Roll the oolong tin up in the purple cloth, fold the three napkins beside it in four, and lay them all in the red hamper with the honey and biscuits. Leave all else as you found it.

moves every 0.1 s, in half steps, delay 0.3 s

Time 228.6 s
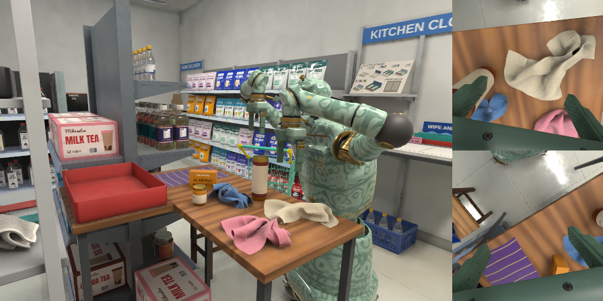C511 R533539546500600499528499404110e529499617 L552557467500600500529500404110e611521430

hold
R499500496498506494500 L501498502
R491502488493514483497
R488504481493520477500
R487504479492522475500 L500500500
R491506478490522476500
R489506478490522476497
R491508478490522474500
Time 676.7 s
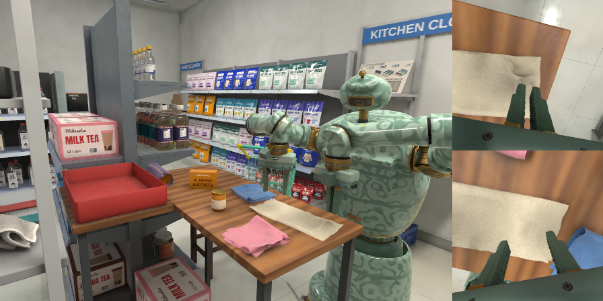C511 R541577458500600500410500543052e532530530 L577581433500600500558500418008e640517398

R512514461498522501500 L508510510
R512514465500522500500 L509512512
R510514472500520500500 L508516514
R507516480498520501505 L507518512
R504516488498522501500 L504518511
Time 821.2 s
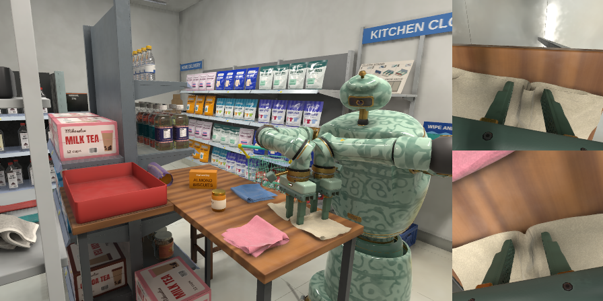C511 R553593442500600500458500591039e540539513 L575593452499600500541501409040e627532400

hold
hold
R500506500
R500506500502500499494 L502508499498500501493
hold
hold
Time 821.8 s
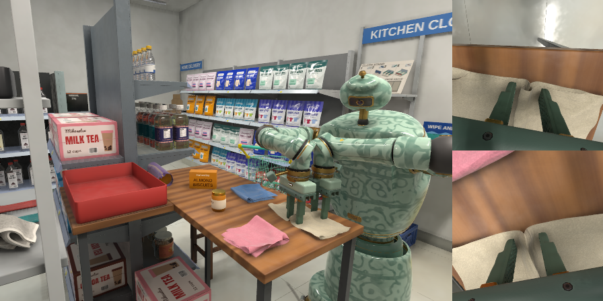C511 R553593442500600499458500591032e540539513 L575593452499600500541500409033e627532401

hold
R500506500500500500494 L502508499499500498494
hold
hold
L501508497500500500500
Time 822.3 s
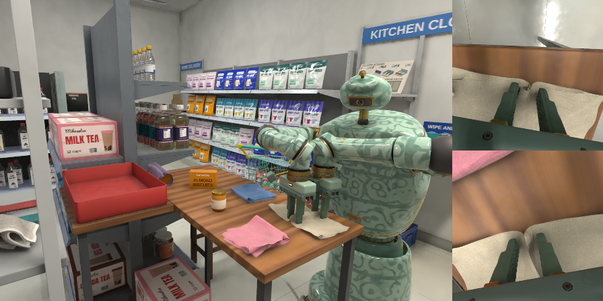C511 R553593442500600500458500591021e540539513 L575593452499600500541500409021e627532401

R499506503502500499496 L502508499500500500496
hold
hold
R500506500
R500506500501500502495 L502508499499500498495
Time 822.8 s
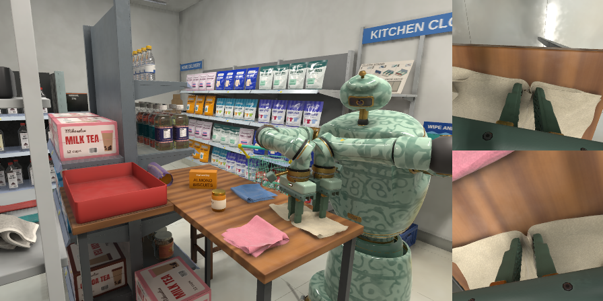C511 R553593442500600500458500591018e540539513 L575593452498600500542500409018e627532401

hold
hold
hold
R499506503500500500496 L500508500500500500495
hold
hold
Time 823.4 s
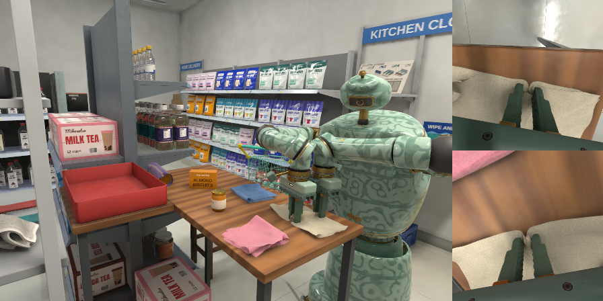C511 R553593442500600500458500591013e540539513 L575593452499600500542500409014e627531401

hold
R500506500502502499497 L502508499500500500495
hold
hold
hold
R500506500500500500495 L500508500499500498495
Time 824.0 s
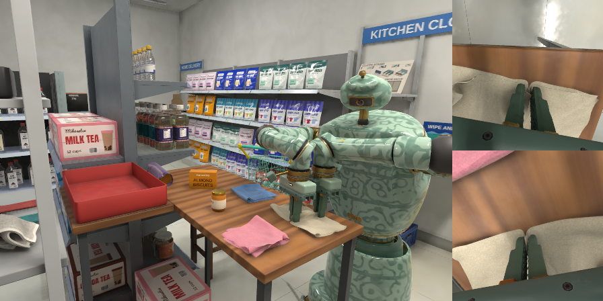C511 R553593442500600500459500591004e540539513 L575593452498600500542500409010e627532401

hold
hold
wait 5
L502508499500500500508
hold
L502508499500500500510
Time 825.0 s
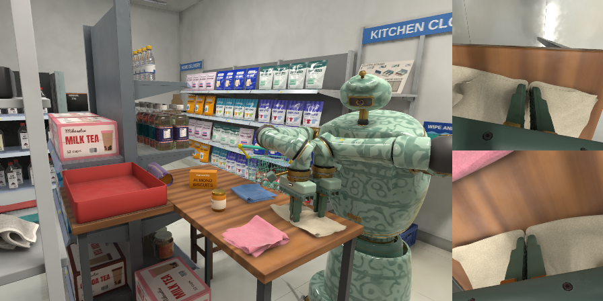C511 R553593442500600500459500591002e540539513 L575593452499600499542500409008e626531401

L502508499499500498504
L500504500
L500498500
L501496497500500500505
L503496497
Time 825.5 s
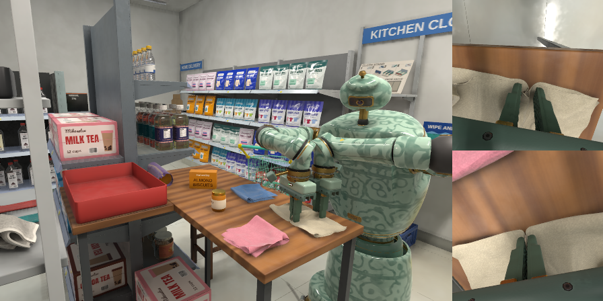C511 R553593442500600500459500591002e540539513 L575593452499600499542500409015e627531401

L503498497500500500505
L502500495
L502502495
L501504497
L500506500
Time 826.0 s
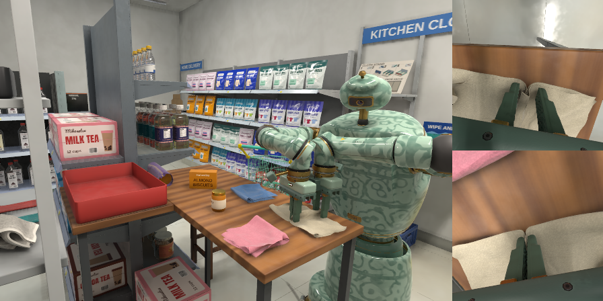C511 R553593442500600500459500591002e540539513 L575592451499600499542500409025e627531400

L500508500
hold
hold
L500508500500500500494
hold
hold
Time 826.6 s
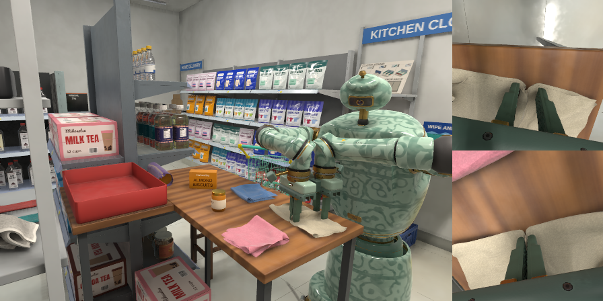C511 R553593442500600500459500591002e540539513 L575593451499600500542500409025e628531400

hold
L502508499500500500495
hold
hold
hold
L500508500499500498495
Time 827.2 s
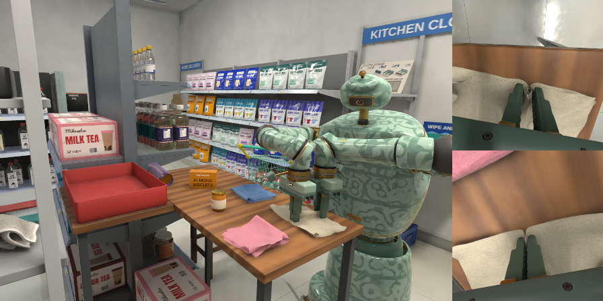C511 R553593442500600500459500591002e540539513 L575593451498600500542501409015e628532400

hold
hold
hold
L502508499500500500497
L502508499500500500497
hold
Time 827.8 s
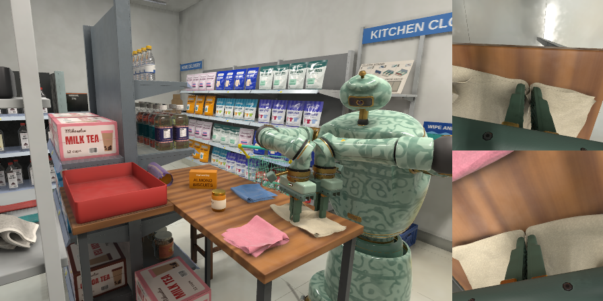C511 R553593442500600500459500591002e540539513 L575593451499600500542500409010e627532400

hold
L500508500499500498495
hold
hold
hold
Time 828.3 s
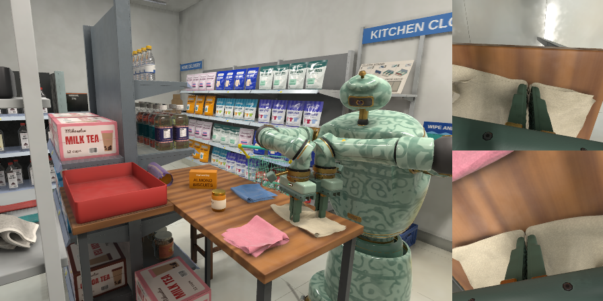C511 R553593442500600500459500591002e540539513 L575593451499600500542500409003e628532400

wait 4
R500496500 L502498499
R500486500 L502486499
R501474502 L501476502
R501468502 L501470502
R501470502 L501470502
R500470500 L500470500
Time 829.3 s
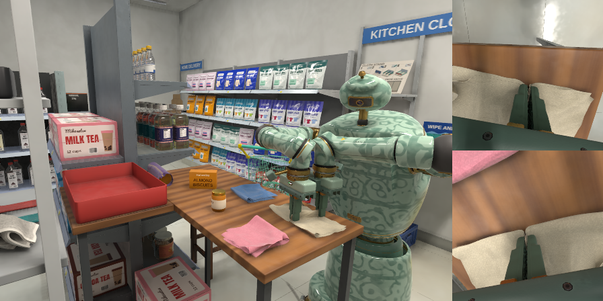C511 R553590442500600500459500591002e540537513 L575590451499600500541500409003e628529400

R500466500500498500500 L501466502500498500500
R501462502 L501462504
R501460502501496502500 L500460504500496500500
R499460503 L498460505
R500462504500498500500 L497460508500496500500
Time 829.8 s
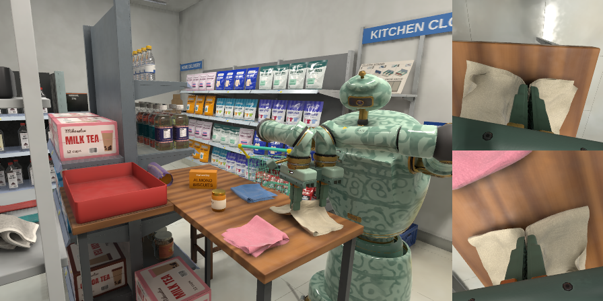C511 R553581442500600500458500591002e542531513 L575582451499600500542500409003e629523402

R498462505500496500500 L496462510
R495464509500496500500 L493466516498496501500
R492468512502494499500e498488512 L492468518499494503500
R490470517500494500500 L488470524499494503500
R487472522500494500500 L483472528501494502500
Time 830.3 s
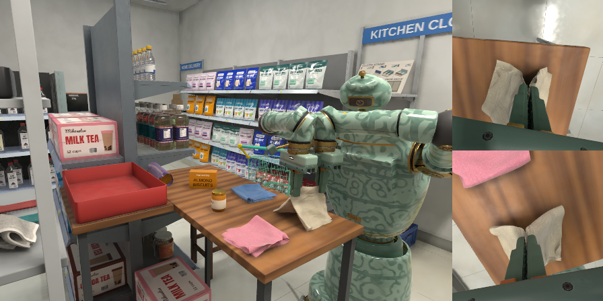C511 R552572443499600500455500589002e543526514 L574572453499600499545500411003e629517404

R484476526500494500500 L480476532501494502500e478488526
R484482526500494500500 L479482534501494502500e478490526
R485488527502494499500 L479488534498492501500e477490529
R485492527502492499500 L481492533498492501500
R483494528500492500500 L479494534501492502500
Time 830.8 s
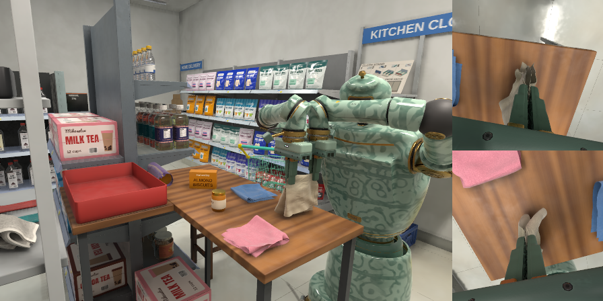C511 R549564448500600500450500587002e541522518 L570565460498600499550500413003e626512410

R482494531500492500500 L478494537501492502500
R481496533500492500500 L478496537500492500500
R483498533500494500500 L480498536500494500500
R488498520500496500500 L487498522501496502500
hold
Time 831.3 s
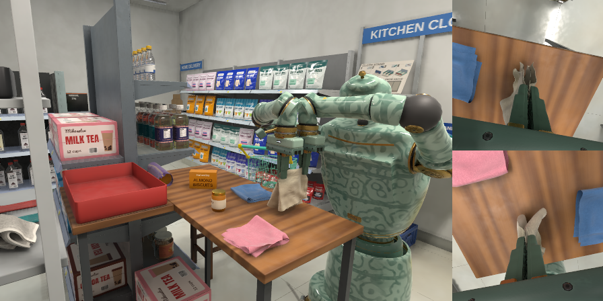C511 R543563456500600500443500582002e536520527 L564563470498600498557500418003e618509421

hold
L500500500
hold
hold
hold
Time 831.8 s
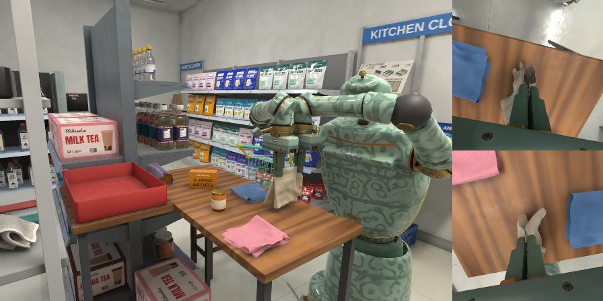C511 R542562459500600500442500582002e535520530 L562563473497600499558501419003e616508423

hold
hold
hold
hold
hold
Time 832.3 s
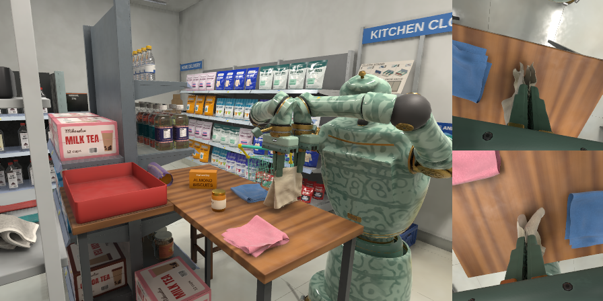C511 R542562459500600500442500582002e535520530 L562563473497600499558500419003e616509424

hold
hold
hold
hold
hold
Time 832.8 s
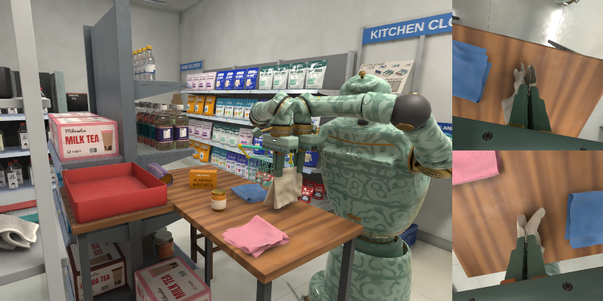C511 R542562459500600500442500582002e535520530 L562563473497600499558500419003e616509424

hold
hold
hold
hold
R505508496 L505508496
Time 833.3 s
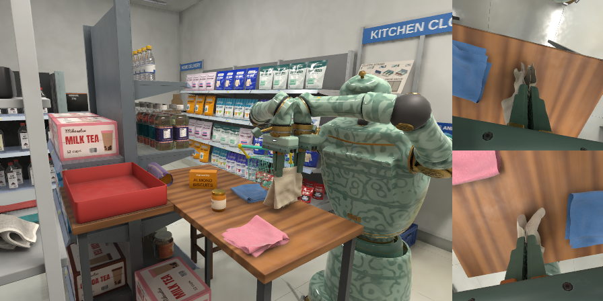C511 R542562459500600500442500582002e535520530 L562563473497600499558500419003e616509424

R509518490 L509518490498500501500
R513522484 L513520484
R515518483 L516518481499498503500
R519514477 L519514477498498501500
R523512471497500499500 L521512472497500499500
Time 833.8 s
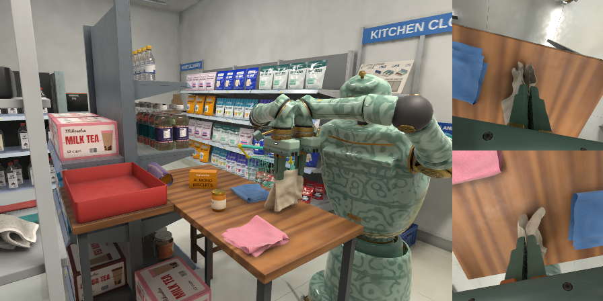C511 R543566457500600500442500582002e535522528 L563566471497600498558500418003e617510421

R525510466 L526512468497500497500
R528510463497498497500 L529510465
R530510462 L530510462497500499500
R530512462496500500500 L529512460497500497500
R528512463496500500500 L528512463
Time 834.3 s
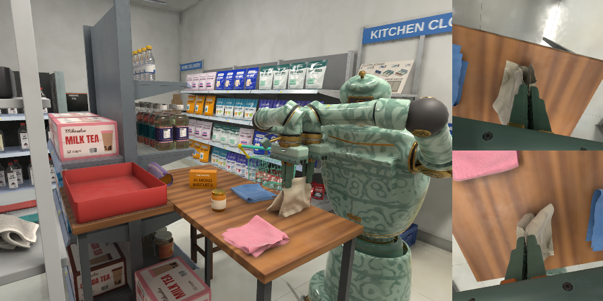C511 R549569449501600499442502581002e539525520 L569570463497600496558498419003e622511414

R527512466497500497500 L528512467497500497500
R525514466497500497500 L528514467
R525516466 L525516466497500497500
R525516466496500500500 L525518466
R526518468 L526518468497500497500e523516476
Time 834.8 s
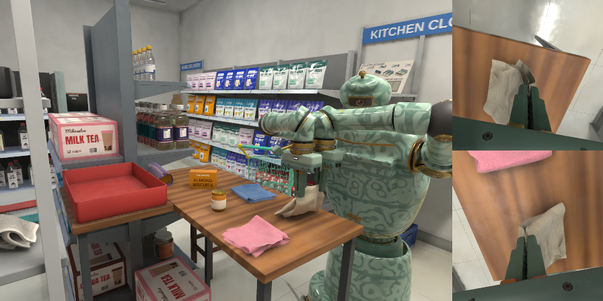C511 R556573439503600497442505581002e544528512 L576574453499600494558495419003e630513406

R526518468497500497500 L526518468e525518475
R524520469497500497500 L523520467497500499500e525516477
R524522469 L524522469497500497500e523516478
R524522469496500500500 L524522469
R522522470 L523522471497498499500
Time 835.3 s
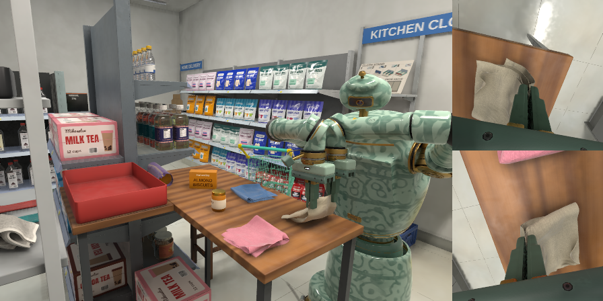C511 R563579430505600494442508581002e550532504 L583579444501600492558493419003e636517400

R522522470497500497500 L521522472497498499500
R521520472497500497500 L520520475497500497500
R520516475 L520518475497500497500
R519514477496500500500 L520514475497500497500
R519514477 L518514476
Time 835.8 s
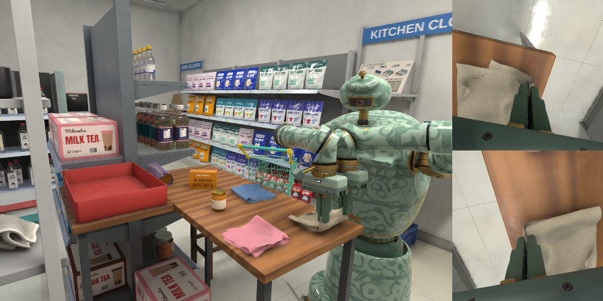C511 R568584422507599492442510581002e556536499 L588585436502599490558490419003e641521396

R517514478497500497500 L517514478497500499500
R516512481497500497500 L517512483495500498500
R510506487 L511506489
hold
hold
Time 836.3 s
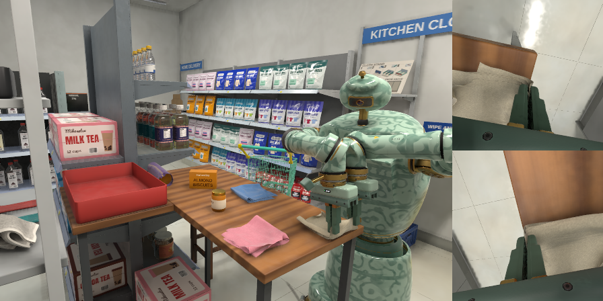C511 R573589415508599489443513581002e564540493 L593590429504599486558486420003e647524392

hold
R501498502500500500510 L501500502501500502510
R501498502500500500505 L501500502501500502505
R501498502500500500497
L501498502500500500504
hold
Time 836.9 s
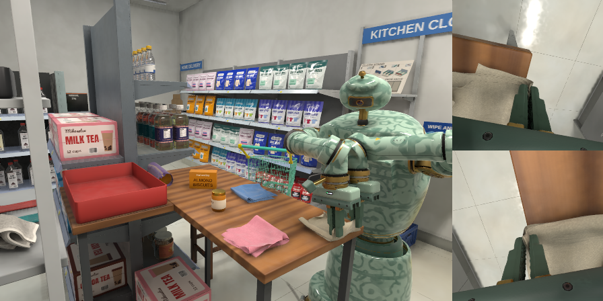C511 R574589415508599489443514581012e564540493 L593590429504599486558486420012e648525392

hold
R500500500500500500506 L500498500500500500505
hold
hold
hold
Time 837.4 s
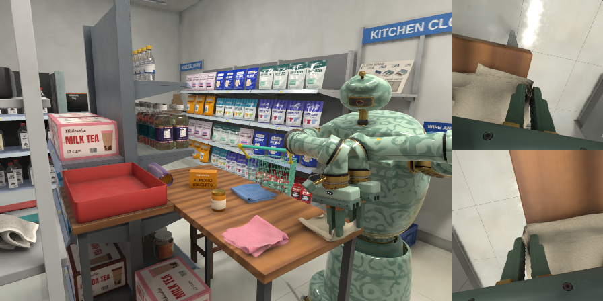C511 R574589415508599489443514581009e564540493 L593590429504599486558486420009e648525392

R501494502 L503496501
R501488502 L502490499
R501482502500500500503 L502484499500500500503
R501478502 L503478497
R499472503 L504472494504500500503
R497468503 L507466491510500504500
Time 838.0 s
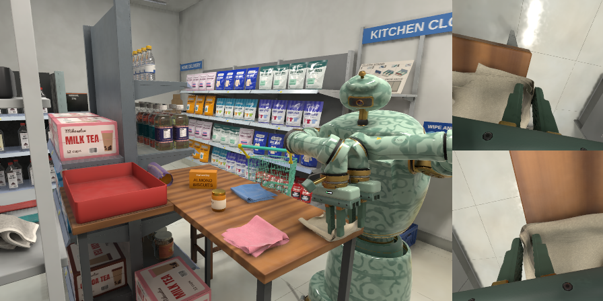C511 R573588415508599489443514581015e564540493 L593589428504599486558486420014e648524392

R495468504 L508466488516500507503
R493468505 L511470485517500506500
R490466508498500501503 L510478481519500510508
R487466511497500499500 L509490479523500515500
R483468517497500497500 L507498476526500518508
